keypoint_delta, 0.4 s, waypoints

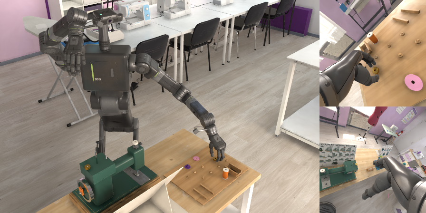R -353 613 1326, 0 100 0, -6 0 -100, 96, tips 15 -12 123, 21 106 124, 4 106 125, -13 107 122, -28 104 102. L 310 1248 1473, 0 100 0, -57 0 82, 34, tips 15 -23 124, 24 -71 126, 6 -71 125, -10 -40 66, -22 -39 60. Base. Camera 1280, 0 52 85, 100 1 0

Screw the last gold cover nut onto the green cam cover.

Rt500500500 L500508500501500500501500500t500500500i500500500m500500500r500500500l500500500 B500500500
